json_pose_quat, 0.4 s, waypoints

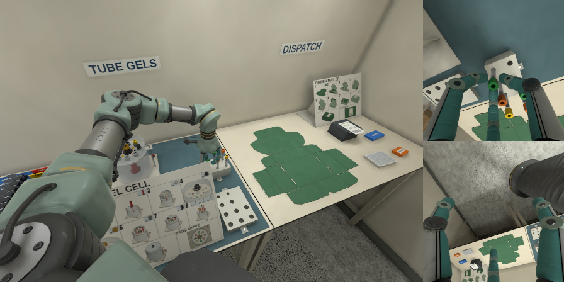R 308 -461 1345, 0 0 -100, 0 100 0, 142, tips 0 -82 147, 71 41 147, -71 41 147. L 543 350 972, 0 0 -100, 51 86 0, 23, tips 0 19 147, 17 -10 146, -17 -10 146. Base. Head 33 40. Camera 97 45 1550, 64 41 -65, 54 -84 0
{"right": {"position": [0.308, -0.461, 1.345], "rotation": [0.001, 0.000, -1.000, -0.001], "gripper": 0.142, "thumb": [0.000, -0.082, 0.147], "index": [0.071, 0.041, 0.147], "middle": [-0.071, 0.041, 0.147]}, "left": {"position": [0.543, 0.350, 0.972], "rotation": [0.000, 0.266, 0.964, 0.001], "gripper": 0.023, "thumb": [0.000, 0.019, 0.147], "index": [0.017, -0.010, 0.146], "middle": [-0.017, -0.010, 0.146]}, "base": [0.000, 0.000, 0.000], "head": [0.572, 0.701]}

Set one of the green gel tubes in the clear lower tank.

{"right": {"rotation": [0.000, -0.001, -1.000, 0.000]}, "left": {"position": [0.542, 0.350, 0.972], "gripper": 0.000, "thumb": [0.000, 0.010, 0.147], "index": [0.010, -0.006, 0.147], "middle": [-0.010, -0.006, 0.147]}, "base": [0.001, 0.000, 0.000]}
